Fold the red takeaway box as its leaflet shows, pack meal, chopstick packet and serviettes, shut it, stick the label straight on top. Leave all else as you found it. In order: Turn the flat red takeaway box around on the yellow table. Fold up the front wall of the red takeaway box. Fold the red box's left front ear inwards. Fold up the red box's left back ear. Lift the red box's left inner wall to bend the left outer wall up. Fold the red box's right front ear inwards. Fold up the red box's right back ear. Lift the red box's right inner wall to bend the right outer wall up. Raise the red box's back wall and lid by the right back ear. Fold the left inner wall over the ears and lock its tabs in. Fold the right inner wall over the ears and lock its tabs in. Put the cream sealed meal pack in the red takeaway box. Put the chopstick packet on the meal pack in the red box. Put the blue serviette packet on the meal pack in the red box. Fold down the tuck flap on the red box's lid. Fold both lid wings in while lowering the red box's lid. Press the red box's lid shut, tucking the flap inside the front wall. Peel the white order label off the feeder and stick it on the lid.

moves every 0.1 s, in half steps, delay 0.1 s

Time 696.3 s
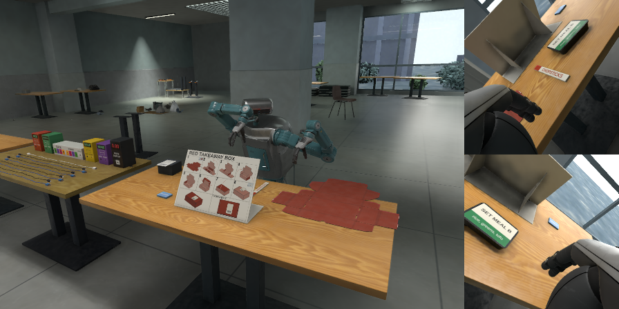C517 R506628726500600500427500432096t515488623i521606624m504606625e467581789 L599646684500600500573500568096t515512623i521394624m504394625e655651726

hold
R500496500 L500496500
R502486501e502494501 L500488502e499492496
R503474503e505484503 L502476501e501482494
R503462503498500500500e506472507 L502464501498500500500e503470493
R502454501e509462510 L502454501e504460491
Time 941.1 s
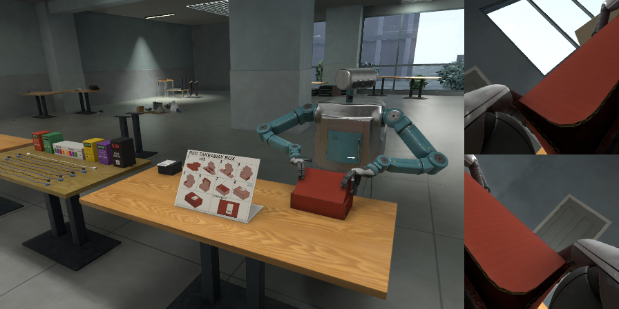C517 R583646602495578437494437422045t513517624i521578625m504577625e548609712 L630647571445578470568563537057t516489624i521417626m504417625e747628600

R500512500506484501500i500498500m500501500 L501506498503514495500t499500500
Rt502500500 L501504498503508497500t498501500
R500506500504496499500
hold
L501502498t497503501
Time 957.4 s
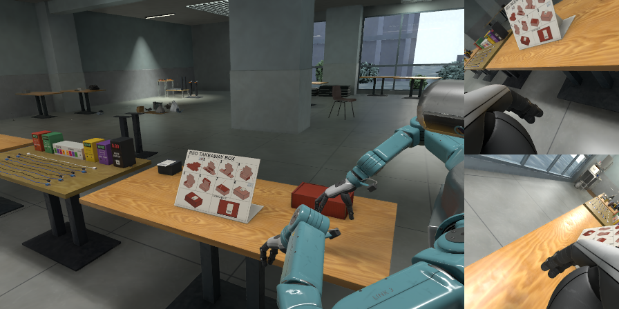C517 R587635489501600499405501533096t515490623i521604625m504603625e673565513 L527635414500600500551499414096t515509624i521398626m504397625e521597323

B515531479
B513527481
B511524483
B510521485
B508517488
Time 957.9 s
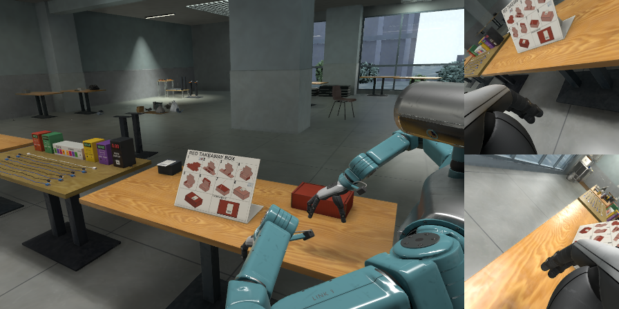C517 R579635485501600499408501540096t515490623i521604625m504603625e666565503 L513635416500600500544500410096t515509624i521398626m504397625e501597325

R500500500 B506514491
B504510494
B503506496
hold
hold
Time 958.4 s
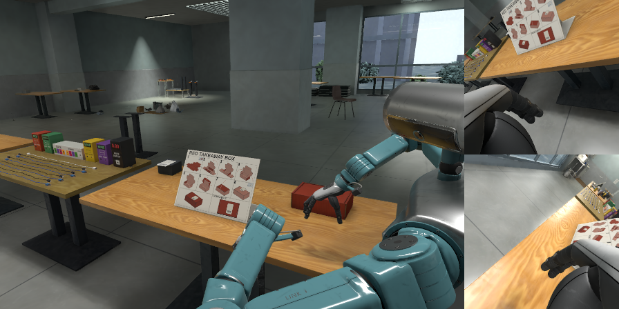C517 R576635484501600499410501543096t515490623i521604625m504603625e664565499 L508635417500600500541500409096t515509624i521398626m504397625e492597326

hold
hold
hold
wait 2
B501501500
B503503498
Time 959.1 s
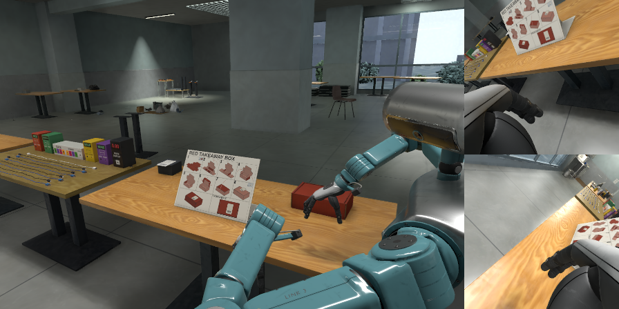C517 R576635484501600499410501543096t515490623i521604625m504603625e664565499 L508635417500600500541500409096t515509624i521398626m504397625e492597327

B508507496
B513512494
B517516493
B521519491
B525523489
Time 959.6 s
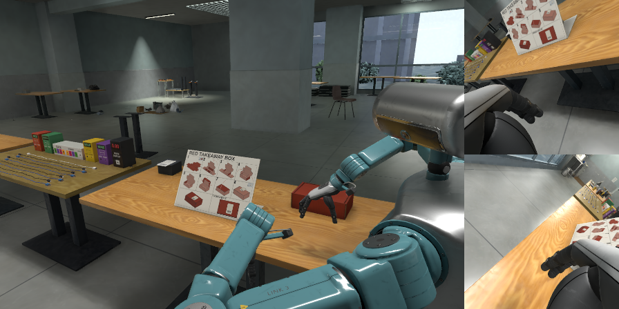C517 R571635485500600499410501544096t515490623i521604625m504603625e659565499 L502635419500600500540500408096t515509624i521398626m504397625e485597329

B529527487
B533530485
B536533484
B539536483
B542538481
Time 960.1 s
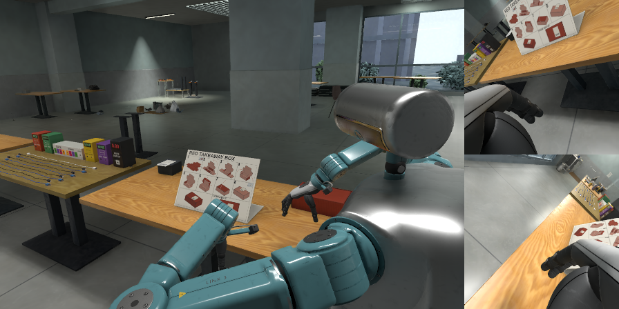C517 R554635489500600499413501549096t515490623i521604625m504603625e643565498 L482635427500600500535500406096t515509624i521398626m504397625e460597338

B545540480
B547542479
B549544478
B551546477
B552548476
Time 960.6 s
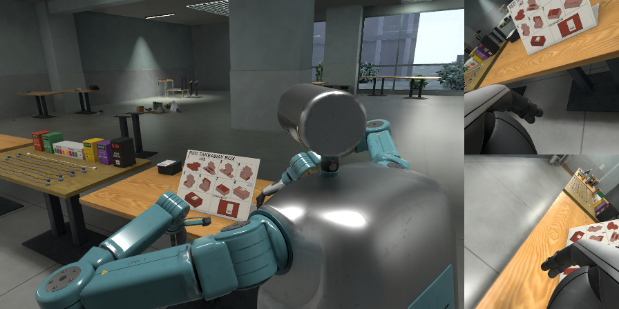C517 R530635497500600499417501556096t515490623i521604625m504603625e619565499 L453635440500600500528500404096t515509624i521398626m504397625e425597353

B553548476
B554548476
B554548476
B554548476
B553548477
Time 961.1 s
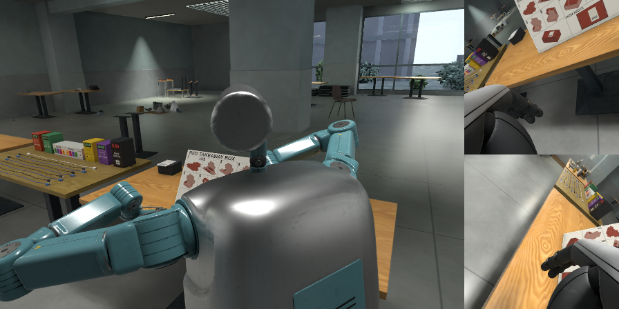C517 R503635508500600499422501563096t515490623i521604625m504603625e592565502 L421635459500600500519500402096t515509624i521398626m504397625e385597375

B552547477
B551546477
B550545478
B548543479
B545541480
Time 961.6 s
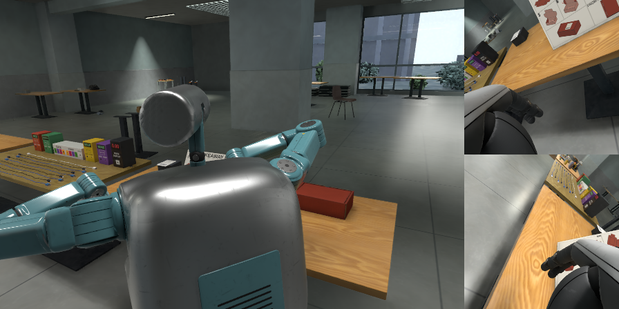C517 R477635521500600499428501570096t515490623i521604625m504603625e565565508 L391635480500600500510500400096t515509624i521398626m504397625e348597399

B542538481
B539535482
B536533484
B533530485
B529527487
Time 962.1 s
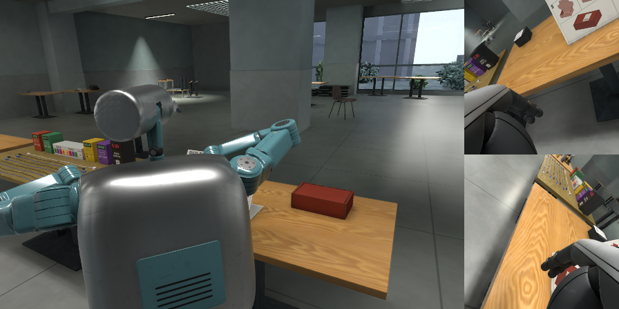C517 R458635534500600499433501575096t515490623i521604625m504603625e545565514 L369635498500600499503499400096t515509624i521398626m504397625e320597421

B525523489
B521519491
B517516492
B512512494
B508508496
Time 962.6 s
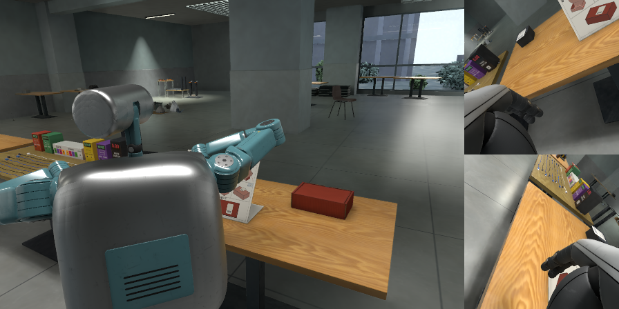C517 R447635542500600499436501577096t515490623i521604625m504603625e533565518 L357635510500600499499499400096t515509624i521398626m504397625e304597434

hold
B502502499
B505504498
B509508496
B514513494
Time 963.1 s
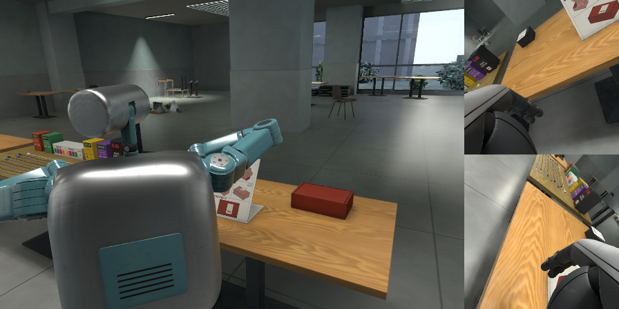C517 R445635543500600499437501578096t515490623i521604625m504603625e530565519 L354635512500600500498500400096t515509624i521398626m504397625e301597438

B518517492
B522521490
B526524488
B530527487
B534531486
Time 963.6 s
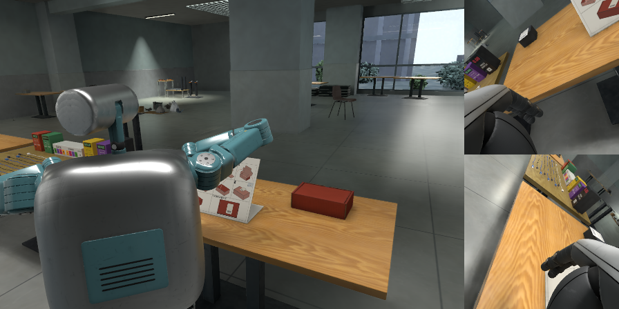C517 R436635550500600499440501580096t515490623i521604625m504603625e521565522 L345635522500600500494500400096t515509624i521398626m504397625e289597449

B537534484
B540536482
B542539481
B545541480
B548543479
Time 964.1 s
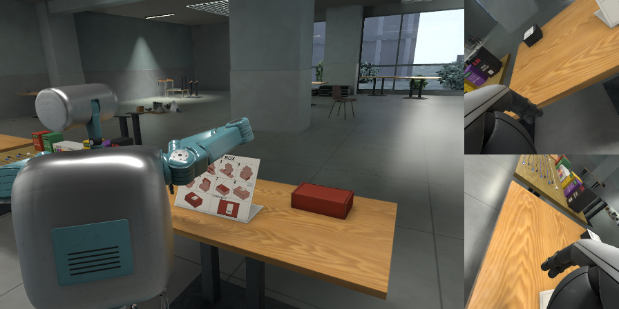C517 R420635564500600499445501584096t515490623i521604625m504603625e503565531 L327635542500600500488500401096t515509624i521398626m504397625e267597472

B550545478
B551546477
B552547477
B553548477
B554548476
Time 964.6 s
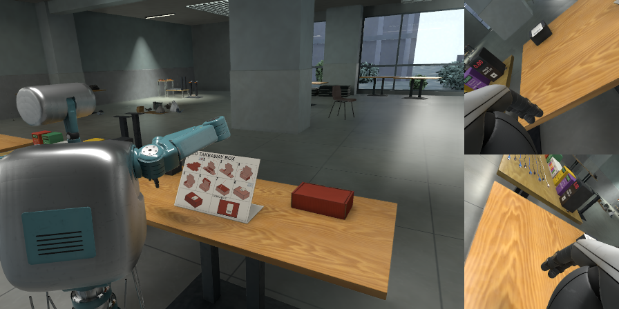C517 R400635583500600499452501588096t515490623i521604625m504603625e480565544 L306635569500600500480500402096t515509624i521398626m504397625e240597506

B554548476
B554549476
B553548477
B552547477
B551546477
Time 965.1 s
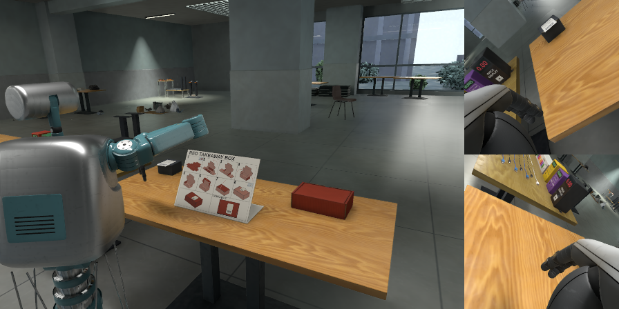C517 R381635606500600499461501592096t515490623i521604625m504603625e457565559 L285635601500600500471500404096t515509624i521398626m504397625e214597544

B549545478
B547543479
B545541480
B543539481
B540536483
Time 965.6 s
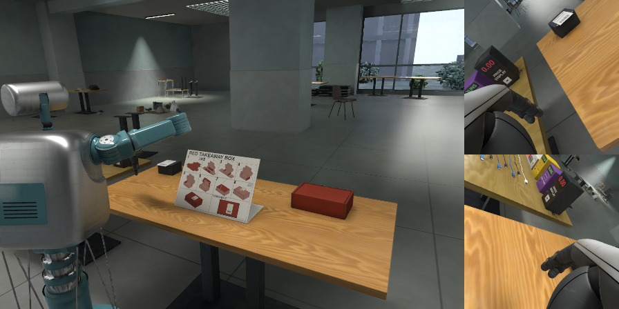C517 R365635628500600499468501595096t515490623i521604625m504603625e437565575 L270635631500600500463500407096t515509624i521398626m504397625e194597580

B536533484
B532530485
B529527487
B526524489
B522520490
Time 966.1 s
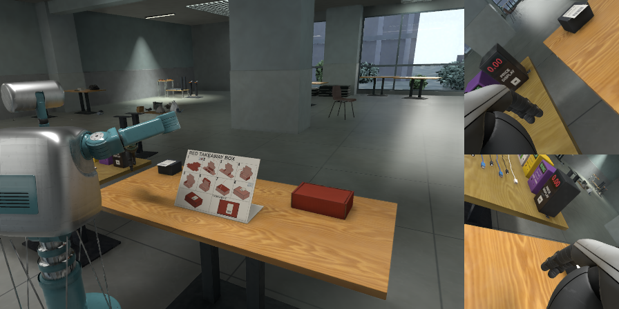C517 R355635645500600499474501597096t515490623i521604625m504603625e423565588 L260635654500600500457500410096t515509624i521398626m504397625e181597607

B518516492
B513512494
B509508496
B504505498
hold
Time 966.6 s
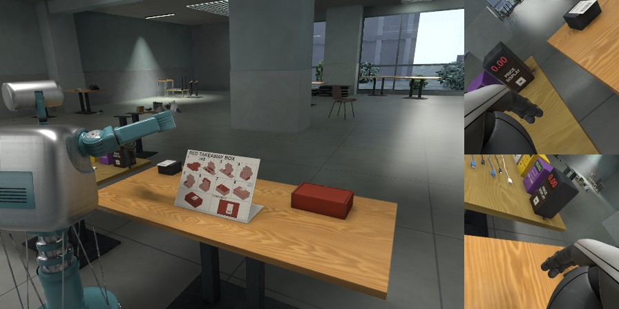C517 R351635654500600499477501597096t515490623i521604625m504603625e418565594 L256635665500600500455500411096t515509624i521398626m504397625e176597620

hold
hold
hold
hold
hold
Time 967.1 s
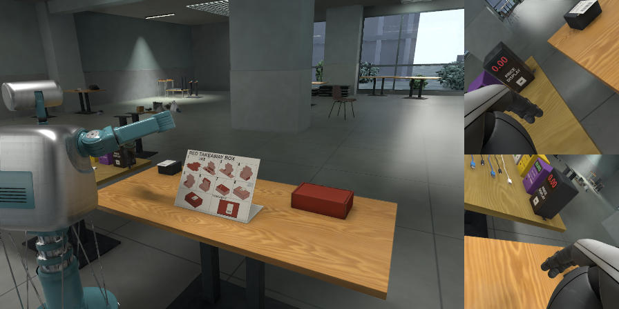C517 R350635654500600499477501597096t515490623i521604625m504603625e417565594 L256635665500600500455500411096t515509624i521398626m504397625e175597620

R509502512504506499500t500506501i500496501m500498500
R521504528508514498500t500512501i500490501m500492500
R533506545514522499500t500514501i500487501m500488500
R543508558518528498500t500512500i500490500m500488500
R549510567520532497500t500511500i500491499m500488500
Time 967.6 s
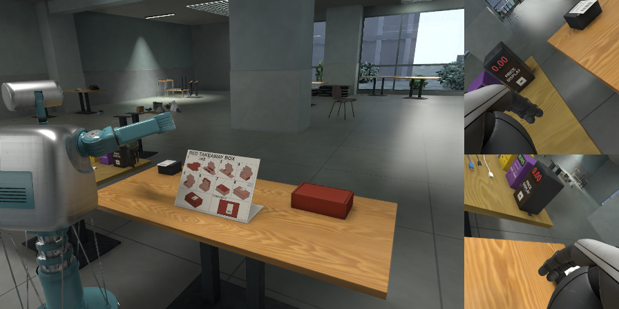C517 R356636661501600506489494599075t515503625i521592626m504594625e417567595 L256635665500600500455500411096t515509624i521398626m504397625e175597620

R549510568522534497500t500512500i500491500m500488500e487512524
R549510568521534495500t500511500i500490500m500488500e484514528
R549510568521534495500t500499500i500497500m500497500e483518531
R550510570522534497500t500507499i500495499m500498499
R550510570522534497500t500500499m500497500
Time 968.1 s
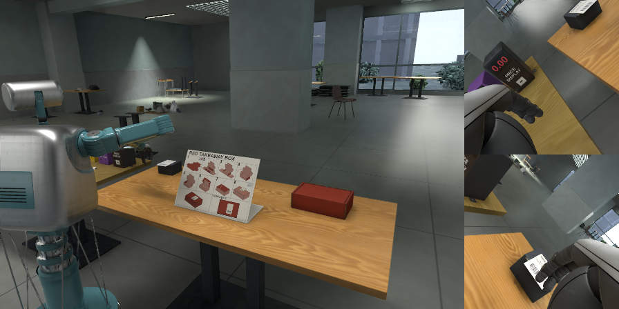C517 R369638680509597523519475595050t515515625i521580626m504580626e414571601 L256635665500600500455500411096t515509624i521398626m504397625e175597620

R549510567522534497500t500504500i500495500m500495500
R544510564520532497500t500502500i500498500m500499500e473520535
R535508551516526496500t501516498i500490499m500496499e474514531
R525506537512518497500t500501500i501499500m500499500e482510521
R515504519t500506499i500495500m500496500
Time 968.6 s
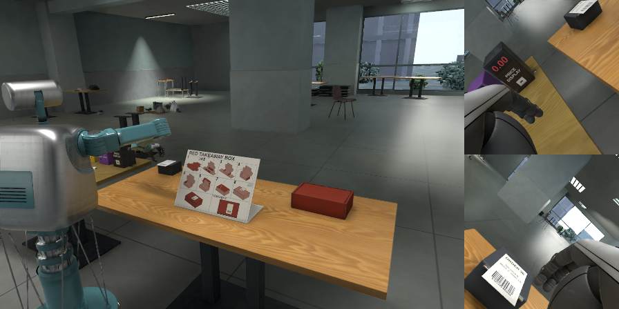C517 R381641696519592535542460581032t516526624i521571625m504575625e408577610 L256635665500600500455500411096t515509624i521398626m504397625e175596620

Rt499493501i500503501m500500501
hold
Ri500503500m500501500
hold
hold
R496504501505500497500t500506500i500495500m500495500
